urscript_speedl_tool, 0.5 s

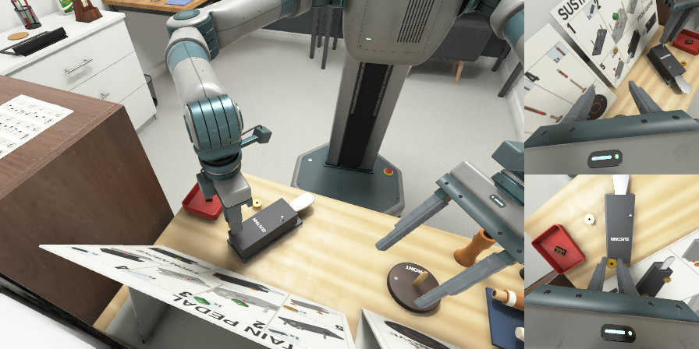R -78 502 333, 0 100 0, 46 0 -89, 24. L 197 407 179, -61 76 -21, -33 -1 94, 80. Base. Camera 590, -2 73 68, 100 3 0

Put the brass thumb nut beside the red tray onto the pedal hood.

speedl(in_tool([0.001, 0.000, 0.006, 0.00, 0.00, 0.00]), a=5) # right
rq_move(255) # right
speedl(in_tool([0.000, 0.001, -0.001, 0.00, 0.00, 0.00]), a=5) # left
rq_move(95) # left
set_base([0.000, 0.000, 0.000])
